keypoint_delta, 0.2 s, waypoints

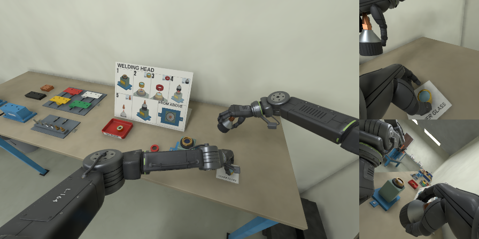R 196 461 427, -40 92 6, -90 -40 14, 45, tips 12 8 105, 20 65 105, 6 66 106, -9 36 47, -18 35 42. L 207 565 286, 37 91 -19, -45 0 -89, 27, tips 13 -12 105, 12 -67 106, 5 -37 62, -8 -34 55, -18 -33 50. Base. Head -6 45. Camera 604, 0 71 70, 100 0 0

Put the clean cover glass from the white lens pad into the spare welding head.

R500500500487493502513505498t502523496i499490499m500490498r500500500l500500500 L500514501504500505498500494t500496500i500505500m500500500l501500499 B500500500
